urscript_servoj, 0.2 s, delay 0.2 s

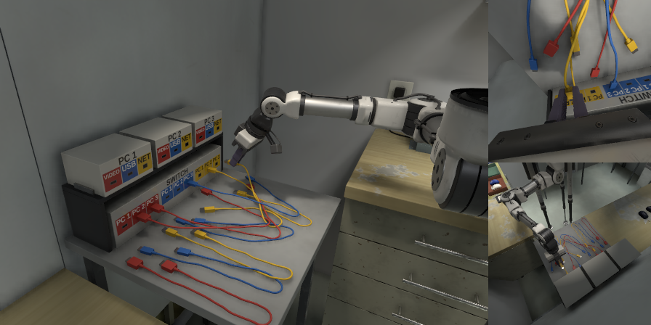R joints 73 86 -90 103 76 -63 22, 818 -166 94, 49 9 -87, -18 98 0, 13. Torso joints 627. Base. Camera 250 507 502, 56 -71 -43, -77 -63 3
servoj([1.2748, 1.5023, -1.5670, 1.7915, 1.3246, -1.1002, 0.3771])
rq_move(226)
set_torso([0.627])
set_base([0.000, 0.000, 0.0000])

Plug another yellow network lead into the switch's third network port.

servoj([1.2289, 1.4630, -1.6039, 1.6190, 1.3474, -1.0349, 0.2377])
rq_move(255)
set_torso([0.626])
set_base([0.000, 0.000, 0.0001])
